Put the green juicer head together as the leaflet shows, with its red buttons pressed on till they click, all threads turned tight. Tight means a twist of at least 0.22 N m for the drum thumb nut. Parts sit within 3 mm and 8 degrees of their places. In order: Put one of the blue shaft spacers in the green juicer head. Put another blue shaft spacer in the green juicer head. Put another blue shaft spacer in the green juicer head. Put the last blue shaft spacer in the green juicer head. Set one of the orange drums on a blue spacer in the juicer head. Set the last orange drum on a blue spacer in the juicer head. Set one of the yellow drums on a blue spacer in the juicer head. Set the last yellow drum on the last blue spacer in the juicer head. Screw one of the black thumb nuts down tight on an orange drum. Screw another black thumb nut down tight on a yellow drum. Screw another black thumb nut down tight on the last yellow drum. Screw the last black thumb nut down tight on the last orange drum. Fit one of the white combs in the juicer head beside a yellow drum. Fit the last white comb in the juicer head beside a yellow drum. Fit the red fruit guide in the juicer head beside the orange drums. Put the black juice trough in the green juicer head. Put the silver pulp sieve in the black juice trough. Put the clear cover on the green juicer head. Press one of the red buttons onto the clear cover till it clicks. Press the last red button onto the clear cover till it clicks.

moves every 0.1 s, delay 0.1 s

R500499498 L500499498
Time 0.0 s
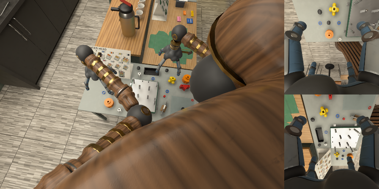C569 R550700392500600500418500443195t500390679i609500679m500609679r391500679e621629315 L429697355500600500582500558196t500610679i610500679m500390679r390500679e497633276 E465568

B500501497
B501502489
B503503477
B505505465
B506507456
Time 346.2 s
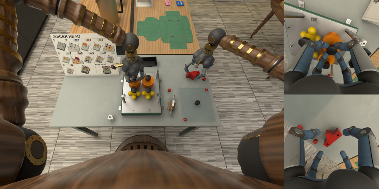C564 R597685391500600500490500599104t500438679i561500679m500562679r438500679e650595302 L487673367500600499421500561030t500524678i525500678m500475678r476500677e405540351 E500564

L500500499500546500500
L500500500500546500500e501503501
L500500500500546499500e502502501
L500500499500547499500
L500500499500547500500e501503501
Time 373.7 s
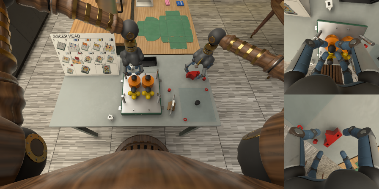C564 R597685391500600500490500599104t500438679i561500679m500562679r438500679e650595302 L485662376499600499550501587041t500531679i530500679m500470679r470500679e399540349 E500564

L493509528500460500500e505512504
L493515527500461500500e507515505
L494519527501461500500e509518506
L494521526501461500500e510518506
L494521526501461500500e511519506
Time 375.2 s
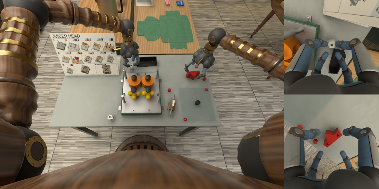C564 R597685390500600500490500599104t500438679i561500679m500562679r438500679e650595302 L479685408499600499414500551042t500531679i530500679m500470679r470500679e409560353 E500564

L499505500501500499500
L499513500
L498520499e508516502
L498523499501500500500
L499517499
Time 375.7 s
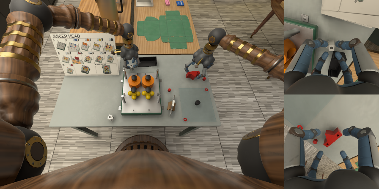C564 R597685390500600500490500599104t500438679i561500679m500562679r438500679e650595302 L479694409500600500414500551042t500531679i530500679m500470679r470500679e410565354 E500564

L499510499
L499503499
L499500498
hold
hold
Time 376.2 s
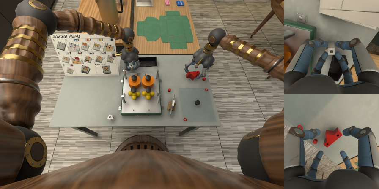C564 R597685390500600500490500599104t500438679i561500679m500562679r438500679e650595302 L478697408500600501414500551042t500531679i530500679m500470679r470500679e410567354 E500564

Lt500497500i497500500m500503500r503500500
Lt500494500i495500500m500505500r505500500
Li495500500m500505500
Lt500494500i495500500m500506500r505500500
Lt500499500i495500500m500503500r505500500
Lt500497498i497500498m500504498r503500498
Lt500494497i492500496m500508496r507500496
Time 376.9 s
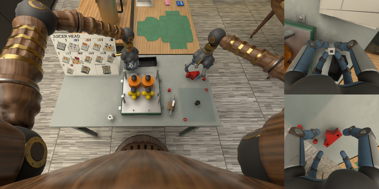C564 R597685390500600500490500599104t500438679i561500679m500562679r438500679e650595302 L478697408500600501414500551032t500525680i526500680m500474680r475500680e410567354 E500564

Lt500491495i488500493m500512493r511499493
Lm500513494r512499494
Lm500512494r511499495
hold
hold
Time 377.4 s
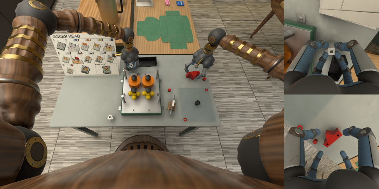C564 R597685390500600500490500599104t500438679i561500679m500562679r438500679e650595302 L478697408500600501414500551030t500524678i525499678m500475679r476501678e410567354 E500564

L499493499i489501495
L499486499
L499477499e498487500
L500469498500501500500e498480500
L506464491500507500500e497478499
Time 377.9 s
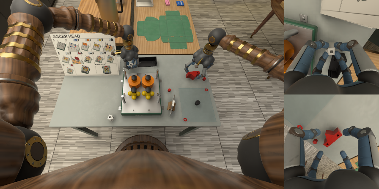C564 R597685390500600500490500599104t500438679i561500679m500562679r438500679e650595302 L478689408500600501414500551030t500524678i525499678m500475679r476501678e408560353 E500564

L513464481500514500500e498478499
L521466469499523500500e501477499
L527467461499531500500e505480500
L531469457500535500500e507481500
L532469457500536500500e511482501
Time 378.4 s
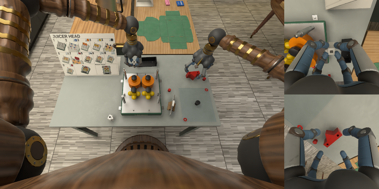C564 R597685390500600500490500599104t500438679i561500679m500562679r438500679e650595302 L490671394500600501441499581030t500524678i525499679m500475679r476501678e408546353 E500564

L532471456499535500500e513483501
L532473456499535500500e517487502
L533480454499537500500e518492503
L534490452499539500500e523499505
L536501452499539500500e530507507
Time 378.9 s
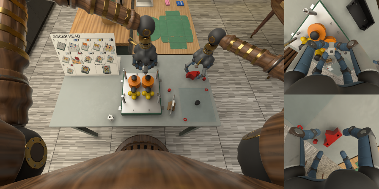C564 R597685391500600500490500599104t500438679i561500679m500562679r438500679e650595302 L510657367501600501516499599030t500524678i525499679m500475679r476501678e418538354 E500564

L535509453499538500500e534513508
L530519457499534500500t500493497i489502494r510498495e534517507
L524528464499528499500
L517530476500519499500
L509527486500511499500
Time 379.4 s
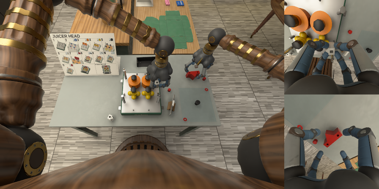C564 R597685391500600500490500599104t500438679i561500679m500562679r438500679e649595302 L525668346500600500568500573030t500524679i525500678m500475679r476500678e434547357 E500564

L503521493500505499500e509515502
L499513497
L499505498
L499500498500500500500
hold
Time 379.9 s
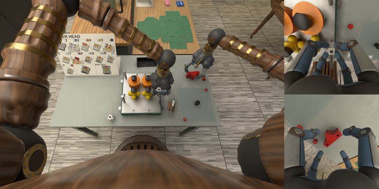C564 R597686390500600500490500599104t500438679i561500679m500562679r438500679e650595302 L526676345501600500571500570030t500524679i525500678m500475679r476500678e437552358 E500564

hold
L499500499
L500501499500499499500
L500503499
L499504499
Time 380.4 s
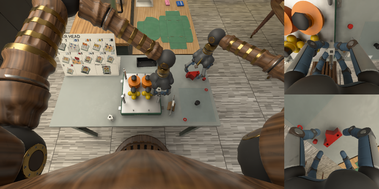C564 R597686391500600500490500599104t500438679i561500679m500562679r438500679e650595302 L527677345501600499571500571030t500524679i525500678m500475679r476500678e437553358 E500564

L499505499501500500500i489501495m498512494
L499505499
L499505499
L499505499
L499505499
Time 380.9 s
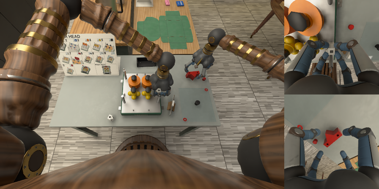C564 R597686391500600500490500599104t500438679i561500679m500562679r438500679e650595302 L527680345501600500571499571030t500524679i525500678m500475678r476500678e438555358 E500564

L499505499
L499505499
L499504499
L499504499
L499505499
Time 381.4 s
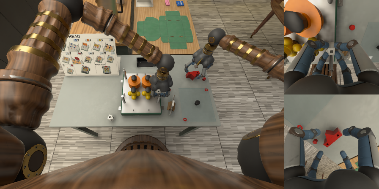C564 R597686391500600500490500599104t500438679i561500679m500562679r438500679e650595302 L527683345501600500571499571030t500524679i525500678m500475678r476500678e438557358 E500564

L499505499
L499505499
L499505499
L499505499e502502500
L499503499
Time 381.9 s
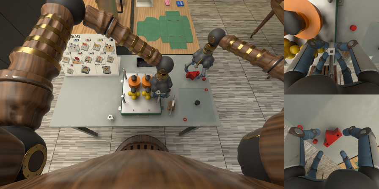C564 R597685391500600500490500599104t500438679i561500679m500562679r438500679e650595302 L527686344501600500571499571030t500524679i525500678m500475678r476500678e439559358 E500564

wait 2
Lt500495498i493501497m499507497r506499497
L499500499t500499500i499500500m500501500r501500500
L499499499t500501500i501500500m500499500r499500500
L499498499t500502500i502500500m500499500r499500500
L499495499t500502499i502500499m500498499r498500499
L499490499t500503500i502500500m500498500r498500500
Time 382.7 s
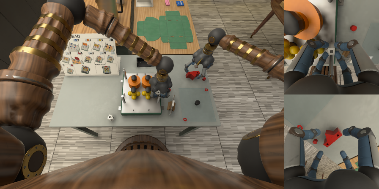C564 R597685391500600500490500599104t500438679i561500679m500562679r438500679e650595302 L527686345501600500571499571034t500526679i527500679m500473679r474501679e439558358 E500564

L499484499t500503500i503500500m500496500r496500500
L499482499i502500500m500497500r497500500
L499488499t500502500m500498500
L499496499i501500500r499499500
hold
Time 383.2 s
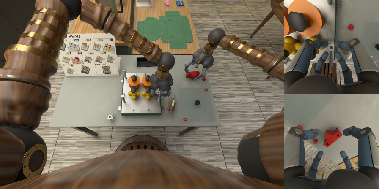C564 R597685391500600500490500599104t500438679i561500679m500562679r438500679e650595302 L527679345501600500571499571041t500530679i530500678m500470679r470500678e437555358 E500564

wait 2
Lr499500501
R499499499 L499500499e503500500
Re497498503 Le503498500
R499500499e495495503 Le503497500
Re494494502 Le503497500
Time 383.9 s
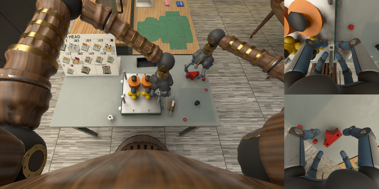C564 R597688391500600500490500599104t500438679i561500679m500562679r438500679e649596302 L527682345501600500571499571041t500530679i530500678m500470679r469500679e438556358 E500564

Re494493502 Le504497500
Re494492502 Le504497500
R499498499e495492502 Le503497500
Re495494502 Le503497500
L499499498
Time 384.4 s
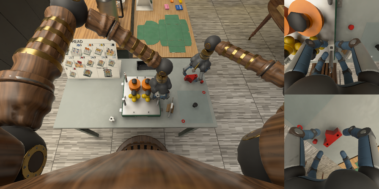C564 R596698390500600500490500599104t500438679i561500679m500562679r438500679e647602302 L527692345501600500571499571041t500530679i530500678m500470679r469500679e440563358 E500564

Re497497502 Le501499500
hold
hold
hold
hold
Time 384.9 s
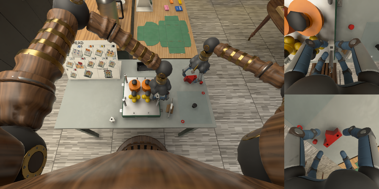C564 R597699390500600500490500599104t500438679i561500679m500562679r438500679e647602302 L527693344501600500571499571041t500530679i530500678m500470679r469500679e440564358 E500564

L499490499t500502500i503500501m500497500r498500500
L498480498500499500500t500503500i504500501m500496500r497500500
Re498501503 L495470497500498500500t500503500m500497500e491480500
L491464495500497500500i502500500e488475499
L481462491500492500500e480472498
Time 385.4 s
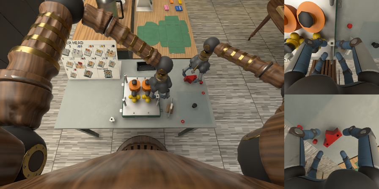C564 R597697390500600500490500599104t500438679i561500679m500562679r438500679e647601302 L524677343501600501568499574047t500534679i534500679m500467679r466500679e436553358 E500564

L470465484499487500500e469474497
L458480480500483500500e465484495
L450498475500480501500e460496495
L447504474499479501500e458502493
L448505474499478500500e457502491
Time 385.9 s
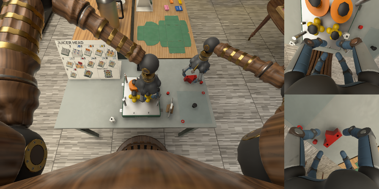C564 R597699391500600500490500599104t500438679i561500679m500562679r438500679e647602303 L502672333501600501541499591048t500534679i534500679m500467679r466500679e416547355 E500564

L448506473499478500500
L448505474499478501500
L448506474499479501500
L449509474500479501500
L453518476500480501500
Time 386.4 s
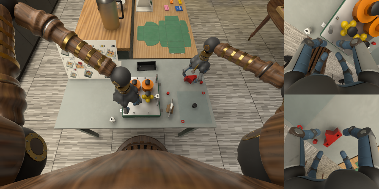C564 R597699391500600500490500599104t500438679i561500679m500562679r438500679e647602302 L474676319501600501500499600048t500534679i534500679m500467679r466500679e388552346 E500564

L457528478499482501500
L460533480500484501500
L463534481500485501500
L469530484500487500500
L476524488500490500500
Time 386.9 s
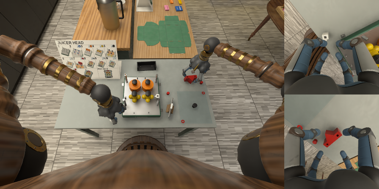C564 R597699391500600500490500599104t500438679i561500679m500562679r438500679e647602303 L454693309501600500470500595048t500534679i534500679m500467679r466500679e367569331 E500564

L485518492500494501500
R500499499 L492513495500497501500
L496506498
L499501499
L500499499500500500500
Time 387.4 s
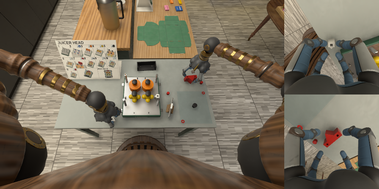C564 R597699391500600500490500599104t500438679i561500679m500562679r438500679e647602303 L449699307500600500464500593048t500534679i534500679m500467679r466500679e363574327 E500564

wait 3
L500500499
hold
hold
L500507499
L499514499
L499520498
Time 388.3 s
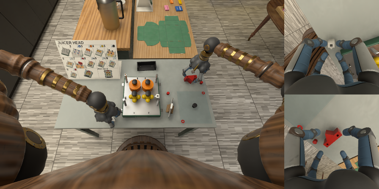C564 R597699391500600500490500599104t500438679i561500679m500562679r438500679e647602303 L449702307500600500464500593048t500534679i534500679m500467679r466500679e363577327 E500564

L499523499
L499518499
L499510499
L500504499
L500501499
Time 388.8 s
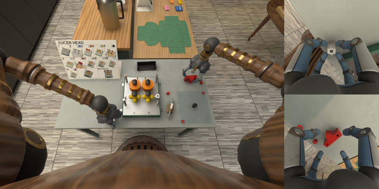C564 R597699391500600500490500599104t500438679i561500679m500562679r438500679e647602303 L449710307500600500464500593048t500534679i534500679m500467679r466500679e365583326 E500564

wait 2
Lt500495500i495500500m500505500r506500500
hold
Lt500495500i495500500r506500500
Lt500495500i494500500m500505500r506500500
Lt500495500i495500500m500505500r506500500
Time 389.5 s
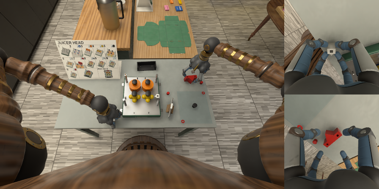C564 R597699391500600500490500599104t500438679i561500679m500562679r438500679e647602303 L449710307500600500464500593035t500527679i527500679m500472679r473500679e364583326 E500564

Lt500495500i494500500m500505500r506500500
Lt500499500i498500499m500501500r502500499
Lt500497498i494500497m500505497r506500496
Lt500494496i490500494m500510495r511500494
Lt500492495i487500493m500512493r513500493
Lt500492496i488500494m500511495
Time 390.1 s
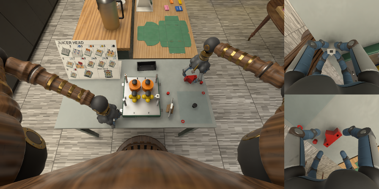C564 R597699391500600500490500599104t500438679i561500679m500562679r438500679e647602303 L449710307500600500464500593030t500524678i525500678m500475678r475500679e364583326 E500564

hold
hold
L499494499
L499487499
L500477499
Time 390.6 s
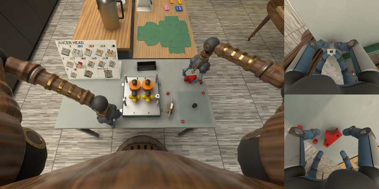C564 R597699391500600500490500599104t500438679i561500679m500562679r438500679e647602303 L449709307500600500464500593030t500524678i525500678m500475678r476500679e364581326 E500564

L500469500500499500500
L503464506500498500500
L508461514500496500500
L514459524500492500500
L519458533500489500500
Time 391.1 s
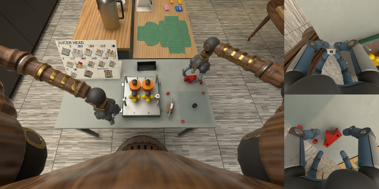C564 R597698391500600500490500599104t500438679i561500679m500562679r438500679e647602303 L452690311500600500459500591030t500524678i525500678m500475678r476500679e364565329 E500564

L521458537500488500500
L522460539500488500500
L524470542500487500500
L525486544500486500500
L521513537500488499500i489499495m501511495r512501495e519515515
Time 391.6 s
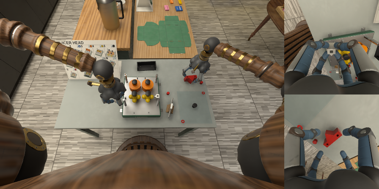C564 R597699391500600500490500599104t500438679i561500679m500562679r438500679e647602303 L464671333499600500438499579030t500524678i525500678m500475678r476500679e373553336 E500564

L515535526500491499500e517529514
L508539515501495499500
L503533507501498500500
L500522501501499500500
L499513499
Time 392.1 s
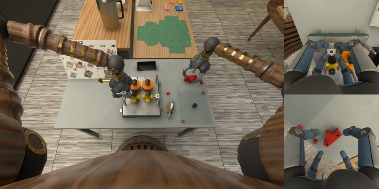C564 R597698390500600500490500599104t500438679i561500679m500562679r438500679e647602302 L470686344499600499429500571030t500524678i525500678m500475678r476500679e379566340 E500564

L499506498
hold
hold
hold
L498501499
L497503499500501500500
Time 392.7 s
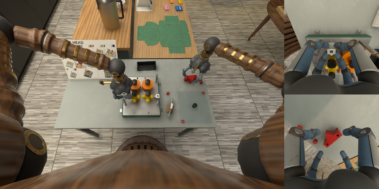C564 R597698391500600500490500599104t500438679i561500679m500562679r438500679e647602302 L470689344500600500429500571030t500524678i525500678m500475678r476500679e379568340 E500564

L498505499
L499505499
L499505499
L499505498
L499506498
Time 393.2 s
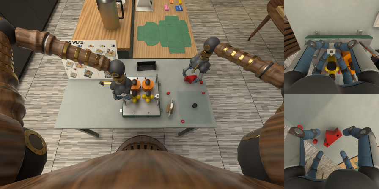C564 R597698391500600500490500599104t500438679i561500679m500562679r438500679e647602302 L469692344500600500430500571030t500524678i525500678m500475678r476500679e379570340 E500564

L498506499
L498505499
L498505499
L498505499m502511495r512502494
L498505499
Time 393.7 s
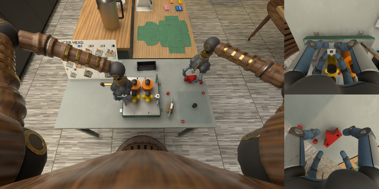C564 R597698391500600500490500599104t500438679i561500679m500562679r438500679e647602302 L469695344500600500430500571030t500524678i525500678m500475678r476500679e379572340 E500564

L498506499
L498506499
L498505499
L498505499
L498506499
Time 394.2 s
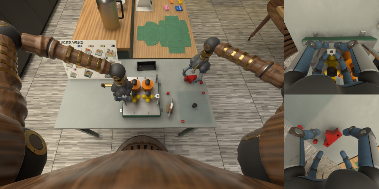C564 R597698391500600500490500599104t500438679i561500679m500562679r438500679e647602302 L469698344500600500430500571030t500524678i525500678m500475678r476500679e380574340 E500564

L498505498e504501502
hold
hold
hold
hold
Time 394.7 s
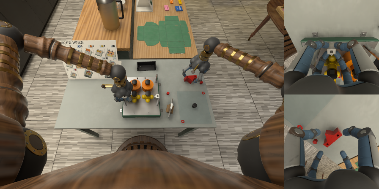C564 R597699391500600500490500599104t500438679i561500679m500562679r438500679e647602302 L469700344500600500430500571032t500525679i525500679m499474679r474500679e381575340 E500564

L498501499t500496498i494499497m501506497r507501497
Lt500499500i499500500m500501500r501500500
Lt500501500i501500500m500499500r499500500
L498499499t500502500i502500500m500499500r499500500
L498496499t500502500i502500500m501498500r498500500
L499491499t500503500i503500500m501498500r498501500
L499485499t500503500i503500500m501497499r497501499
L499482499
L500488499i502500500m500499500
